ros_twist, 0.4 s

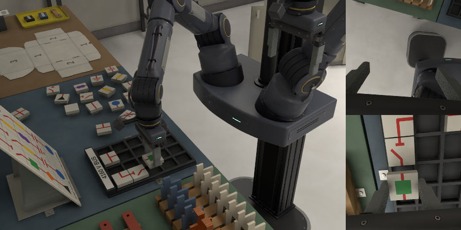R 527 69 65, 0 1 -100, -16 -99 -1, 47. L 282 322 395, 0 0 -100, 0 -100 0, 110. Base. Camera 1010 849 850, -48 -66 -57, -80 60 -4

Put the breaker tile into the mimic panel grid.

right_twist: {linear: {x: 0.001, y: -0.001, z: -0.054}, angular: {x: 0.00, y: 0.00, z: 0.00}}
right_gripper: {position: 0.037}
left_twist: {linear: {x: 0.000, y: 0.000, z: 0.000}, angular: {x: 0.00, y: 0.00, z: 0.00}}
left_gripper: {position: 0.110}
cmd_vel: {linear: {x: 0.000, y: 0.000}, angular: {z: 0.000}}
